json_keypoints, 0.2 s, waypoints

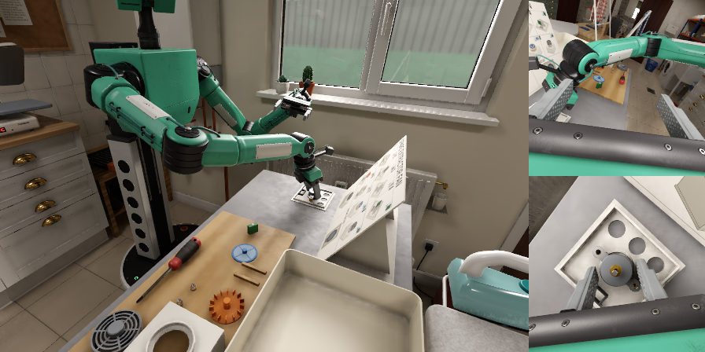R 723 -45 28, 26 26 -93, 68 -73 -1, 52. L 580 103 269, 0 -100 -7, -98 -1 19, 110. Base. Camera 810 -886 525, -28 84 -47, 94 33 3
{"right": {"points": [691.1, -76.3, 139.1, 698.3, -18.7, 28.1, 747.0, -71.2, 27.2]}, "left": {"points": [580.2, 222.6, 277.8, 516.4, 102.0, 281.8, 644.0, 103.8, 256.9]}, "base": [0.0, 0.0, 0.000]}

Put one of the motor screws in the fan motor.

{"right": {"points": [690.5, -77.6, 155.9, 697.7, -19.8, 45.0, 746.4, -72.3, 44.0]}, "left": {"points": [580.1, 222.6, 278.0, 516.3, 102.0, 281.8, 643.9, 103.8, 257.1]}}
